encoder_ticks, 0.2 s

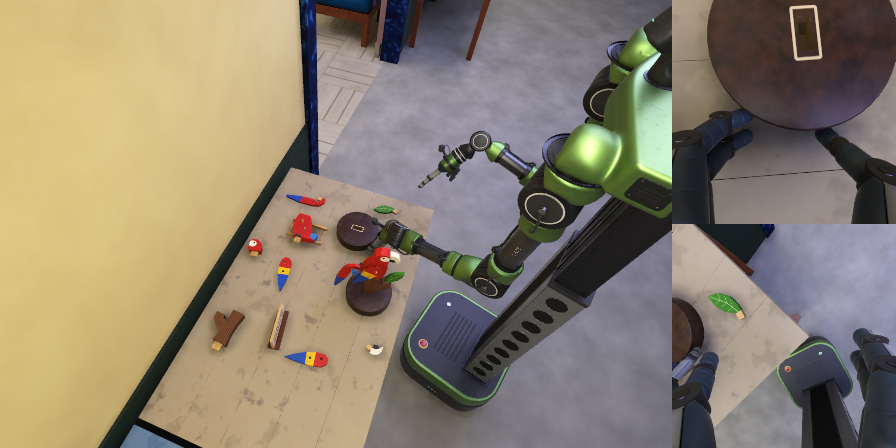R joints 0 -17 120 40 -72 110, 435 -147 188, 25 4 -97, -42 -90 -15, 126, tips 0 -75 146, 12 74 147, -12 74 147. L joints -4 -6 82 44 -53 73, 508 142 28, 42 6 -91, 14 -99 0, 60, tips 0 40 145, 12 -38 147, -12 -38 147. Torso joints 822. Base. Camera 135 945 1366, 34 -47 -82, -79 -61 2
2046,1857,3409,2498,1225,3299,126,0,-75,146,12,74,147,-12,74,147,2004,1984,2983,2553,1443,2877,60,0,40,145,12,-38,147,-12,-38,147,822,0,0,2048

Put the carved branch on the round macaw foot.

2046,1857,3410,2498,1225,3299,126,0,-75,146,12,74,147,-12,74,147,2001,1954,3034,2543,1430,2895,58,0,39,145,12,-35,147,-12,-38,147,822,0,0,2048
